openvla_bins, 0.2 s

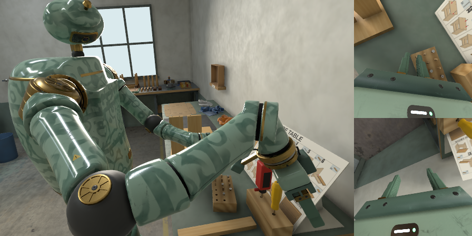R 266 178 407, 54 82 19, 17 -33 93, 70. L 156 223 914, 37 61 70, 78 20 -59, 19. Base. Camera 1443, -7 -94 -32

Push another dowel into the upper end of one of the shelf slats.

128 128 128 128 128 128 162 131 138 97 111 155 147 44 128 128 128
